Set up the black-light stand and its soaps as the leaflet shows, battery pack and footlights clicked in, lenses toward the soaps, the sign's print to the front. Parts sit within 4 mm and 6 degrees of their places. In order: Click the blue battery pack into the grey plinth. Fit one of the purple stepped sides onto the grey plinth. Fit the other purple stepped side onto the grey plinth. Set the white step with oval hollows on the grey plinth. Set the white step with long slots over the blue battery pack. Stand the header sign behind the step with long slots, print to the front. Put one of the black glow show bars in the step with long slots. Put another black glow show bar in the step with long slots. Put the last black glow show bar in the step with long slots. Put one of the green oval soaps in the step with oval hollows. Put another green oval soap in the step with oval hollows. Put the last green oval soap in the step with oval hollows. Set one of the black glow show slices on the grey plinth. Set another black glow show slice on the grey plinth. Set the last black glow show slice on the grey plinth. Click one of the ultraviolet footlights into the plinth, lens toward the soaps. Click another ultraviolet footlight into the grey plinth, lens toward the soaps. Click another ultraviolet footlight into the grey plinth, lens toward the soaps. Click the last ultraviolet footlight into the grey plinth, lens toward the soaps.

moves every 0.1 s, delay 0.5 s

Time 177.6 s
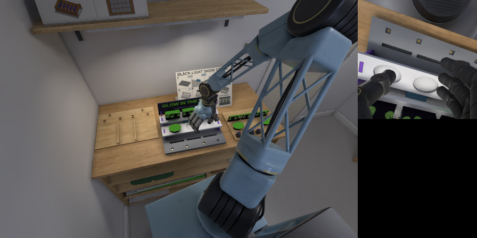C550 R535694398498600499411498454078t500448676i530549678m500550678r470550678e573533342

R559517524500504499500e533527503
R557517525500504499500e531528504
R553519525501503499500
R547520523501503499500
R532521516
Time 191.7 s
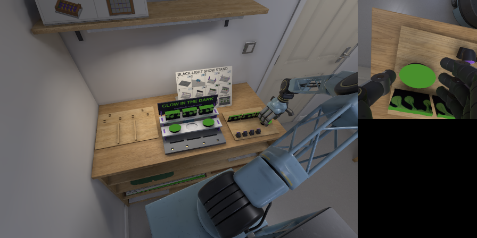C550 R651715424499600498406499465078t500449676i530549678m500550678r470549678e628579334

hold
hold
R500500500t500502500i500498500m500498500r500498500
Rt500505500i500495500m500495500r500495500
hold
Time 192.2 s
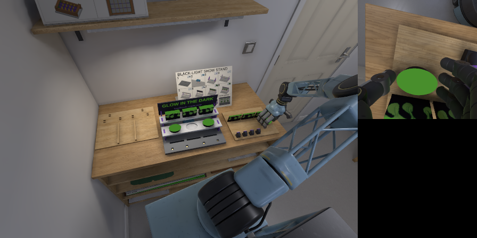C550 R651720424498600499407498464078t500449676i530549678m500550678r470549678e630582334

Rt500505500i500495500m500495500r500495500
Rt500500499i500495500m500495500r500499500
Rt500504500i500498500m500498500r500498500
Rt500515498i500494499m500493499r500493499
Rt500526495i500490498m500488498r500487498
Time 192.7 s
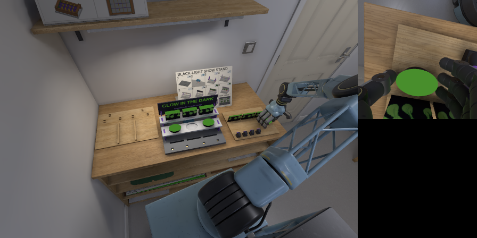C550 R651721424498600499407498464073t500451676i530546678m500547678r470547678e630582334

R500497500t500528493i500488497m500485497r500485497
R499485500t500528493i500489498m500482497r500481497
R495470499501499500500t500525494i500494499r500480497
R482459497t500522495i500498500m500482497r500480497
R469456495500499501500t500520496i500502501m500483497r500482498e487464487
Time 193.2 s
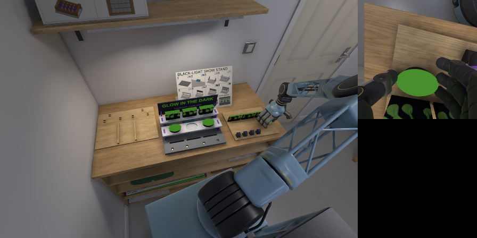C550 R651721424498600499407498464068t500454676i530540678m500545678r470545678e630582334

R454467494t500518497i500503501m500485498r500484498e483466491
R443481492t500516497i500503501e479468498
R436491491t500515497m500486498e477471503
R435494490i500502500e477474505
R435495489r500485498e476477506
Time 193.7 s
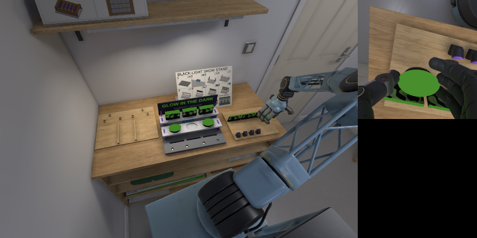C550 R646707423499600500407499463066t500457675i530528675m500546678r470547678e627574331

R436495490e475479507
R436495491t500517497r500484498e474481509
R436495491e473482510
R436495490t500518497i500499500m500485498e472483510
R436495490e471484511
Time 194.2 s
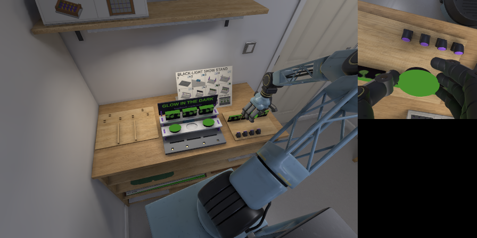C550 R614699419498600500407499463066t500456675i530532676m500545678r470546678e615556331

R436495490e470485512
R437495490e469487512
R437495490e468489513
R436495490e468490513
R436496490500500500500e467492513
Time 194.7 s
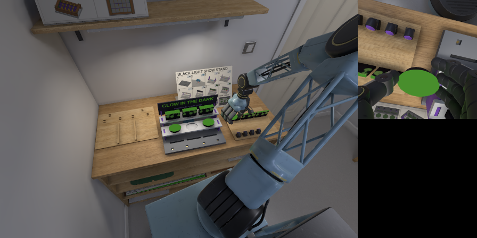C550 R579697414498600500407498463066t500456675i530532676m500545678r470546678e600545336

R437498491t500517497i500501500m500486498
R442504491
R451512493
R469519495
R486521498
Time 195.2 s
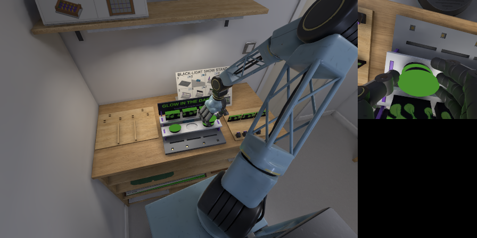C550 R544695409498600500407498463066t500456675i530532676m500545678r470546678e582537343

R497514499
hold
hold
hold
R501504502
